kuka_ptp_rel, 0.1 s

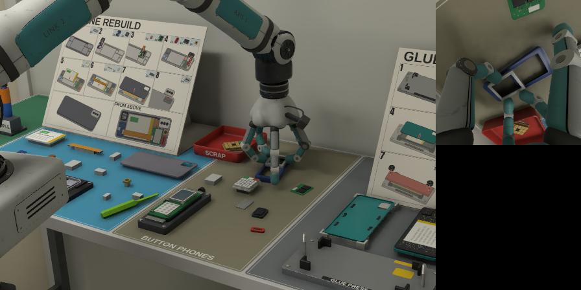R joints 27 57 70 0 53 -114, 656 -298 16, 0 0 -100, 3 100 0, 39, tips 0 -30 133, 99 -32 140, 16 21 133, -15 21 133, -99 -32 140. Torso joints 652. Base. Camera -682 -700 644, 86 34 -39, 35 -93 -4

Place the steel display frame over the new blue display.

PTP_REL {A1 0.05, A2 -0.39, A3 0.12, A4 0.00, A5 0.27, A6 -0.05}
GRIP(24.2)
SET_index({index_x -3.7, index_y 0.8, index_z 2.0})
SET_little({little_x 3.6, little_y 1.2, little_z 2.3})
